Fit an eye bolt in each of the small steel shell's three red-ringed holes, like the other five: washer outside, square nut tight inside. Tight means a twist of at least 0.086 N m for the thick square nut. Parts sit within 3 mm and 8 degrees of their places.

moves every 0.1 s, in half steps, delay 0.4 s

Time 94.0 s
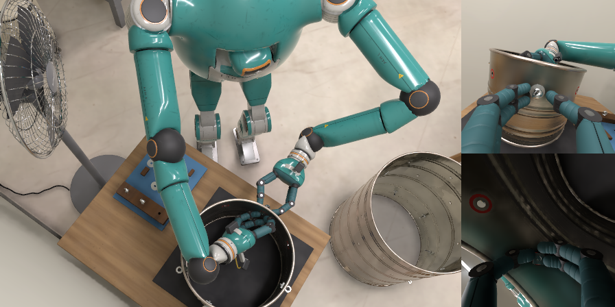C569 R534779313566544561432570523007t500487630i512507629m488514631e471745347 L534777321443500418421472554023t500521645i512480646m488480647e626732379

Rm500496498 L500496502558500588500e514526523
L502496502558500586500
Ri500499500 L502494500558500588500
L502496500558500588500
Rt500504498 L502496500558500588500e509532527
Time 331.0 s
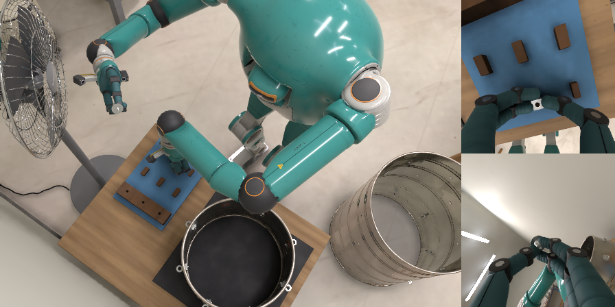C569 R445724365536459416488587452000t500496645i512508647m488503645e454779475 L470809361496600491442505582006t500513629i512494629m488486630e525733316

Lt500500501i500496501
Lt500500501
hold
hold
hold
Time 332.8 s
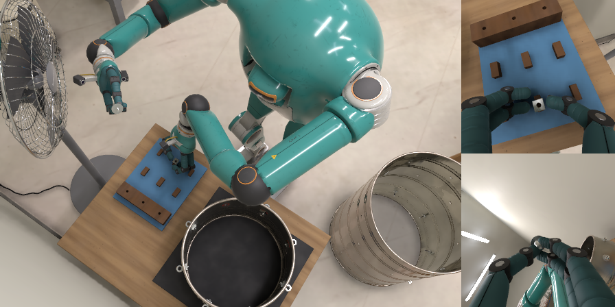C569 R445724365536459416488587452000t500496645i512508647m488503645e454779474 L470808361465585460439512579021t500520630i512482630m488481630e520730321

hold
hold
hold
hold
hold
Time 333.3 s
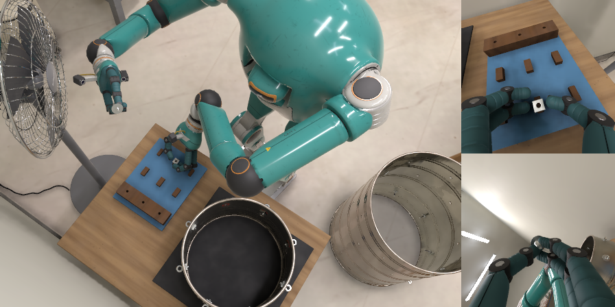C569 R445724365536459416488587452000t500496645i512508647m488503645e454779474 L469807361455575451438514577021t500520630i512482630m488481630e518732325

hold
L500502500500498500500
L500506500500496500500
L500506500
L500504498498498500500
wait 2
Lt500496500i500504500m500504500
Lt500495500i500505500
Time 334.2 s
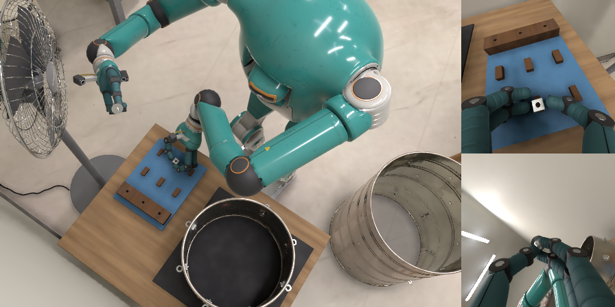C569 R445724365536459416488587452000t500496645i512508647m488503645e454779474 L469808361456575450437514576021t500520630i512482630m488481630e518733326

Lt500495500m500505500
Lt500496500i500505500m500505500
Lt500497500i500505500m500505500
Lt500502500i500505500m500499500
L500502500i500505500m500499500
Li500505500
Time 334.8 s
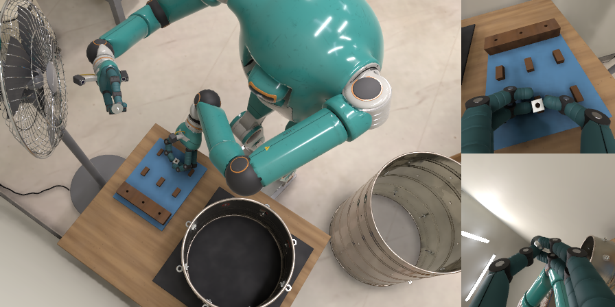C569 R445724365536459416488587452000t500496645i512508647m488503645e454779475 L469808360457574449437515576013t500515630i512486630m488485630e518733326

Lt500499499i500499500
Lt500496498i500500499m500502499
Li500500499m500503499
hold
Lt500499500m500502500
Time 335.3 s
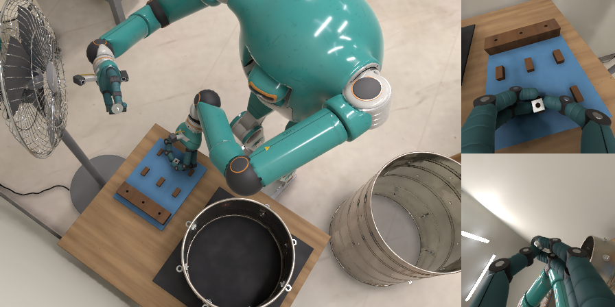C569 R445724365536459416488587452000t500496645i512508647m488503645e454779474 L469808360457574449437515576010t500516630i512493631m488485630e518733326

hold
Lt500499500
L500500500t500498500i500501500m500503500
L500494500m500503499
L500486500t500498499
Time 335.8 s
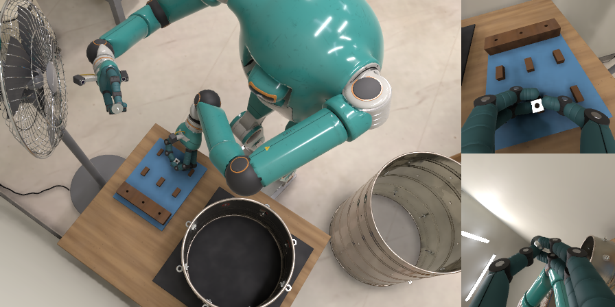C569 R445724365536459416488587452000t500496645i512508647m488503645e454779474 L470809360457574449437515576007t500514629i512493630m488486630e518733326

L498476500
L500470500
L500464500502498500500t500499500
L502458498504498500500
L510444483512498499500
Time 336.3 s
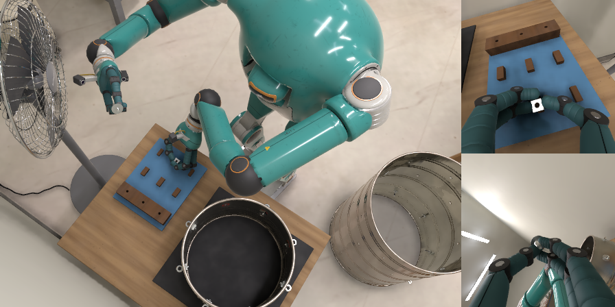C569 R445724365536459416488587452000t500496645i512508647m488503645e454779474 L470807360457574449437515576006t500513629i512494630m488486631e518731326

L521430466524496500500
L531420453534494503500
R502502498 L537414445540494504500
R515512495504502500500e501498510 L540414444542494502500
R529524489506504503500e506500517 L540414444542492502500
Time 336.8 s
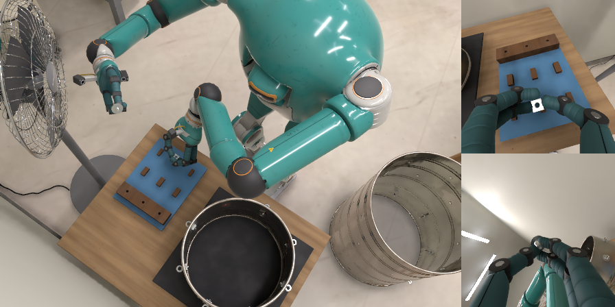C569 R444724365536459416488587452000t500496645i512508647m488503645e454779474 L470796359457576452436512576006t500514630i512494630m488486631e520725321

R548540483508506505500e512504521 L538416443542492502500
R562552478512508505500e516506524 L540418440544492502500t500498499m500504499
R571562473514510505500e516504526 L545428434548492503500t500497499i500501500
R577566471515512508500e508496523 L547434428552492503500
R581568470515512508500e494488520 L549452426554492503500m500504498
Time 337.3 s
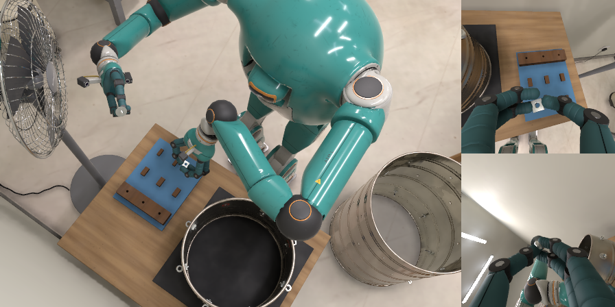C569 R449728363535462414486588455000t500496645i512508647m488503645e456779477 L481771344457588482431481570006t500514630i512494630m488486631e554709293

R581568470515512508500e473472511 L549468426554490505500
R577564469515512508500 L547484428552490505500
R575558471513512507500e428434475 L547494430550492503500t500498499
R573562473513512507500e435444449 L549502432550492503500
R575570471515512508500e455470429 L551506433552492503500t500499499
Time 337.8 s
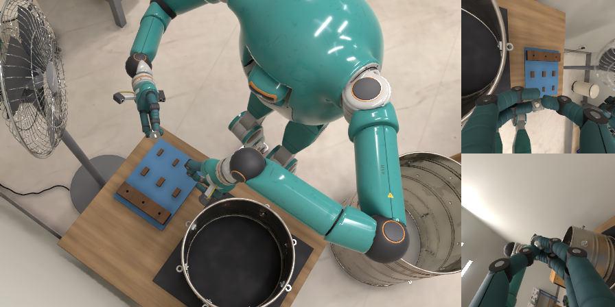C569 R469745356527475407477592469000t500496645i512508647m488503645e456777482 L494755327455587520427451548005t500513630i512495630m488486631e592706287

R579572472515512508500e480502420 L558520445550492505500
R579570470517512508500e506528418 L564536466544494504500m500503498
R575566473515510508500e523540426 L560548500530496503500
R569556477514510505500e532542437 L547552531
R554544481512508503500e533536451 L533546537
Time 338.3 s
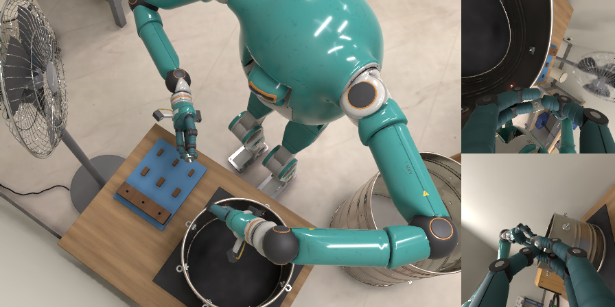C569 R488761349519487403469593482000t500496645i512508647m488503645e443767473 L505753311450570551426435517005t500513630i512495630m488486631e609708289

R535528487508504503500 L521532528
R519518492504502502500 L513520515
R508508497 L505510507
R502502500502500500500
R500500500
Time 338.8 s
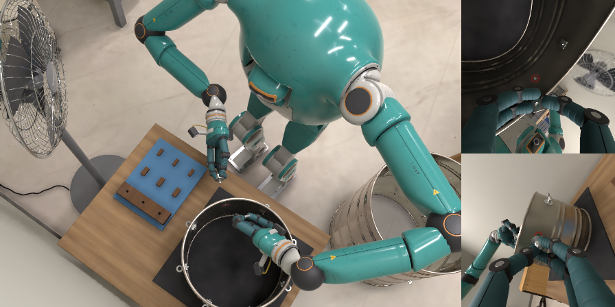C569 R506777342509501400462593497000t500496645i512508647m488503645e449777455 L518764311446556563427431499006t500514630i512495630m488486631e619710293

hold
hold
hold
R497494488502500500500
R497490474504498500500
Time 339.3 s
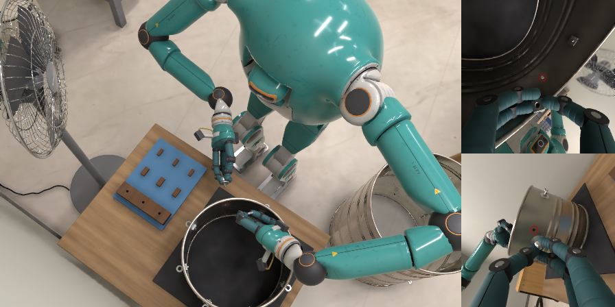C569 R509779341509503400461592500000t500496645i512508647m488503645e451779452 L520767313447556563427431500006t500514630i512495630m488486630e620710294

R496486461506498501500 L500500500
R496486457510498503500
R500488462510498503500
R503494472510500503500
R504498484
hold
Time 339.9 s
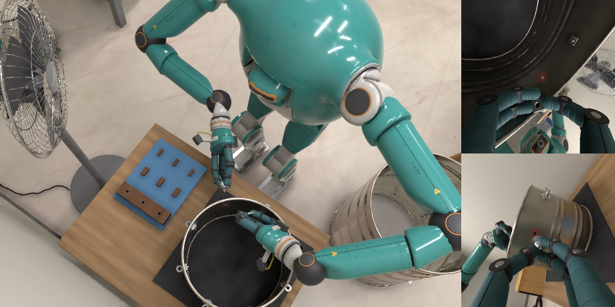C569 R508778336509506401461592502000t500496645i512508647m488503645e449776447 L520767313447556563427431500006t500514630i512495630m488486630e620710294

R500500498502500500500
hold
hold
hold
hold
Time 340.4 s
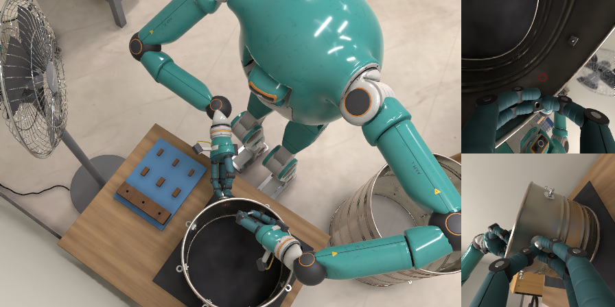C569 R508776329510512401459591507000t500496645i512508647m488503645e447772437 L520767313447556563427431500006t500514630i512495630m488486630e620710294

R500500498
R500500496
R500500496
R500500496
R502500496
R503502494
R503502494
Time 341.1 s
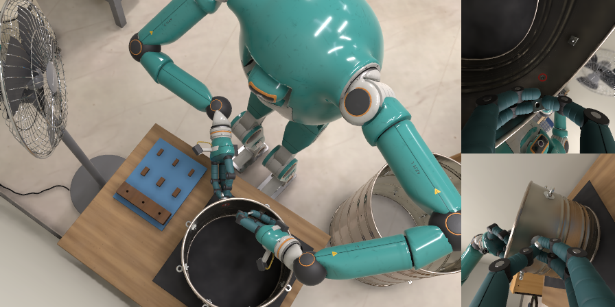C569 R509776329510513401459591508000t500496645i512508647m488503645e447771437 L520767313447556563427431500006t500514630i512495630m488486630e620710294

R503500494
R502500496
R501500494
R501500494
R501500494
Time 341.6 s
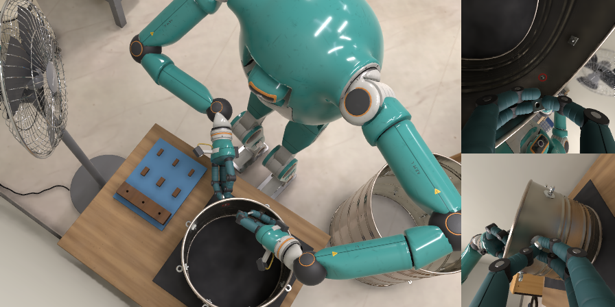C569 R509777327510513401459591508000t500496645i512508647m488503645e448772436 L520767313447556563427431500006t500514630i512495630m488486630e620710294

R501500494
hold
R501500494
L500500500502500500500
Ri500487494
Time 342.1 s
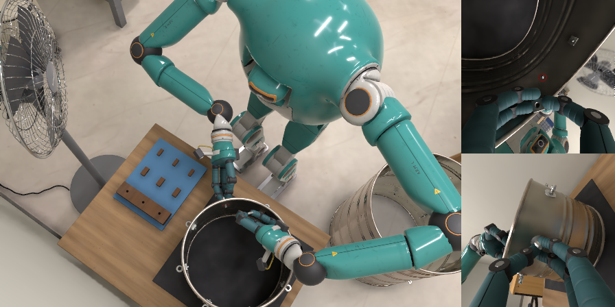C569 R509777326510513401459591508000t500496644i512508647m488503645e448772434 L520767314447556563427431500006t500514630i512495630m488486630e620710294

hold
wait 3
R500504498490500543500 L488514499498502502500
R500506500479500588500e492480475 L474526499
R498508500476500606500 L460538502498504504500
R496508498473500608500 L451542503495506506500
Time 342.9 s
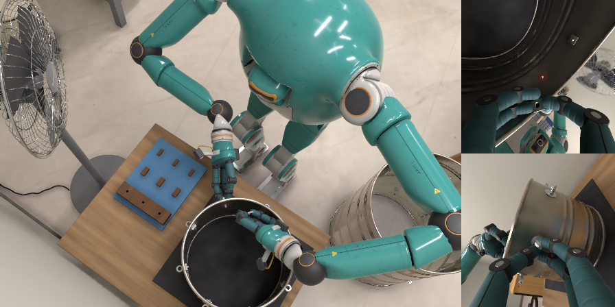C569 R509777326510513401459591508000t500496644i512508647m488503645e448772434 L520767314447556564427431499006t500514630i512495630m488486630e620710294

R496508498473500608500e491472469 L449546503493506507500
R494508497476502606500e489466467 L451544505493504507500
R494506497476502606500e489464471 L465530513
R492504497476500606500 L480514520498502502500
R490502497476500606500e484460474 L492504517
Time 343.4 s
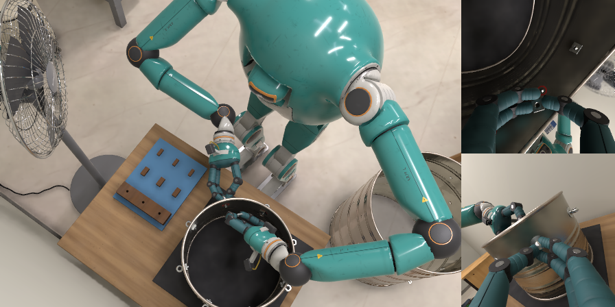C569 R509778326505500400409541496000t500496644i512508647m488503645e446767429 L512774314447556564429429503006t500514630i512495630m488486630e613718290

R490500495476500606500e485456472 L497502510
R492498495475500608500e484450474
R492494495476502606500e486446477
R492494495476502606500e486444479
R494494495476500598500e488444481
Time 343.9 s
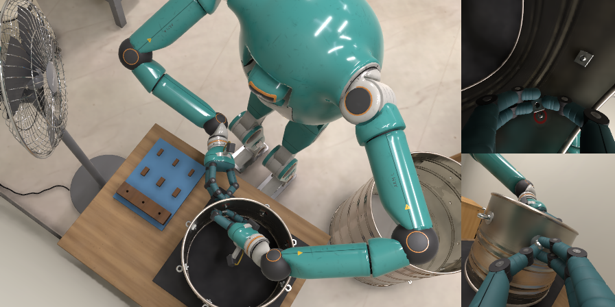C569 R507779326513484402416445498000t500496644i512508647m488503645e443758422 L504781318447556564432427507006t500514630i512495630m488486630e606725289

R496494498486500563500
R498496498496500522500
hold
hold
R498500496500496498500 L506494501
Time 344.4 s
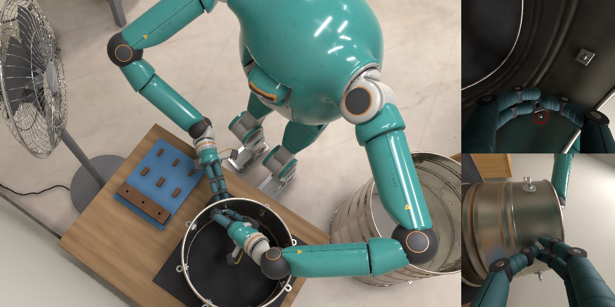C569 R506778326530483406499402518000t500496644i512508647m488503645e439744416 L504781318447556564432427507006t500514629i512495630m488486630e606725289

R498500496500490498500 L510488503
L510486503
L508490505502500500500
L506494503
hold
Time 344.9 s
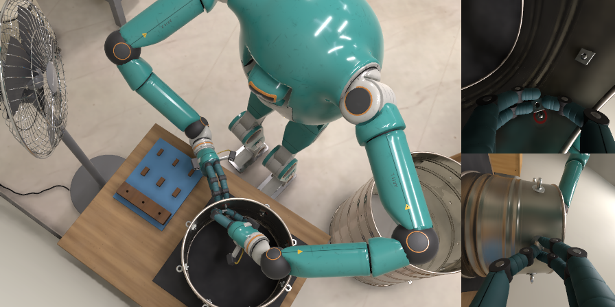C569 R505778325534484407508402520000t500496644i512508647m488503645e438741415 L505780318447556564432427507006t500514629i512495630m488486630e607724289

hold
hold
hold
hold
hold
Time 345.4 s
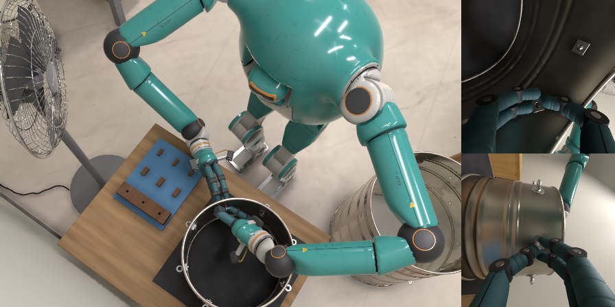C569 R505778325536484408508402521000t500496644i512508647m488503645e438740415 L506778319447555564432427507006t500514629i512495630m488486630e609723289

hold
L498500502
hold
L500500502
L500500504
R500500496503500492500 L497500506
R502502498510500459500
R504506498520500422500e511546509 L499500508
R506508499523500404500
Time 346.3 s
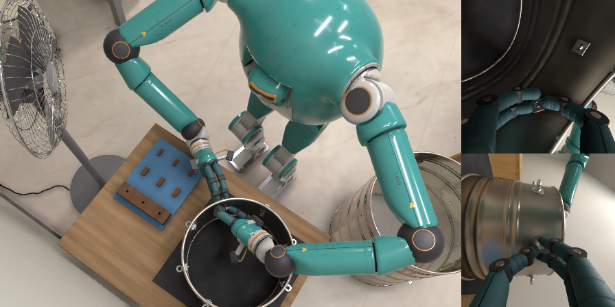C569 R505778325536484408508402521000t500496644i512508647m488503645e438740415 L506778319447555564432427507005t500513629i512495630m488486631e609723289

R508506499524500400500e519556514 Lt500498500m500503499
R510504499522500400500e519550514
R510502501522498400500e519548516 Lm500504499
R510500501524498400500e518546520 L499502508
R510498501524500398500e518544520 Lt500498499
